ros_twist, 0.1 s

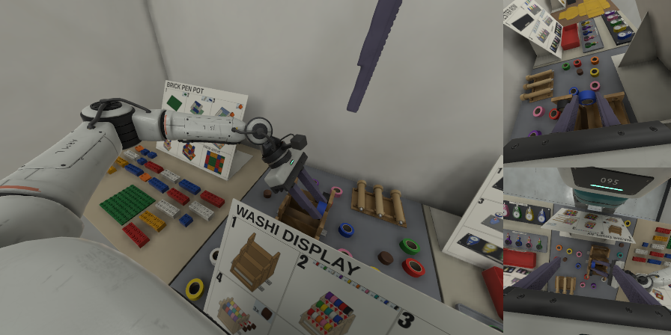R 372 -28 454, 0 0 -100, 0 100 0, 128. L 477 33 146, 6 -70 -71, -99 2 -11, 41. Base. Camera 144 44 513, 67 39 -63, 51 -86 0

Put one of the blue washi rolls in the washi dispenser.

right_twist: {linear: {x: 0.000, y: 0.000, z: 0.000}, angular: {x: 0.00, y: 0.00, z: 0.00}}
right_gripper: {position: 0.128}
left_twist: {linear: {x: 0.000, y: 0.000, z: 0.000}, angular: {x: 0.00, y: 0.00, z: 0.00}}
left_gripper: {position: 0.037}
cmd_vel: {linear: {x: 0.000, y: 0.000}, angular: {z: 0.00}}
